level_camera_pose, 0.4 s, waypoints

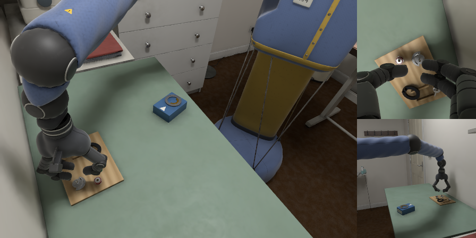R -212 573 323, 1 100 -1, -100 1 -7, 24, tips 0 -28 159, 15 19 160, -15 19 160. Camera 1433, 8 72 69, 99 -10 0
R447643331501600499400501493024t500500500i500500500m500500500

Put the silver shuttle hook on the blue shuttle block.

R446645330500600499400500493017t500507500i500499500m500499500
